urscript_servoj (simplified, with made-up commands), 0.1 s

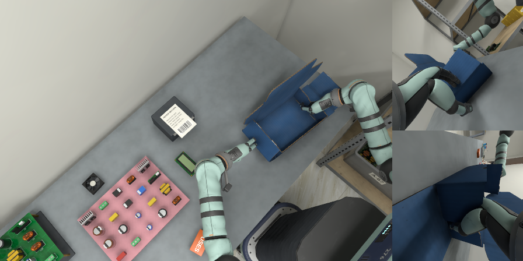R joints 10 13 25 100 86 -102 -79, 460 -333 22, 60 -8 -80, 12 99 -1, 0, tips 13 33 104, 18 42 105, 4 43 105. L joints 47 23 -42 67 131 -69 -65, 487 -24 70, 0 -54 -84, 13 84 -53, 52, tips 12 -7 104, 18 -71 105, 3 -71 105. Torso joints 292. Base. Camera 393 304 1096, 25 -23 -94, -69 -73 0
right: servoj([0.1716, 0.2279, 0.4350, 1.7390, 1.4991, -1.7775, -1.3769])
right: rq_move(255)
right: set_thumb([0.013, 0.033, 0.104])
right: set_index([0.018, 0.042, 0.105])
right: set_middle([0.004, 0.043, 0.105])
left: servoj([0.8282, 0.4034, -0.7319, 1.1692, 2.2881, -1.2063, -1.1362])
left: rq_move(91)
left: set_thumb([0.012, -0.007, 0.104])
left: set_index([0.018, -0.071, 0.105])
left: set_middle([0.003, -0.071, 0.105])
set_torso([0.292])
set_base([0.000, 0.000, 0.0000])

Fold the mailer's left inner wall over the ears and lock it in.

right: servoj([0.1719, 0.2281, 0.4388, 1.7250, 1.5058, -1.7759, -1.3943])
right: set_thumb([0.020, 0.062, 0.087])
right: set_index([0.015, 0.016, 0.090])
right: set_middle([0.004, 0.039, 0.103])
left: servoj([0.8458, 0.3493, -0.7479, 1.1514, 2.2908, -1.1545, -1.1603])
left: rq_move(89)
left: set_index([0.018, -0.072, 0.105])
set_base([0.000, 0.000, -0.0001])
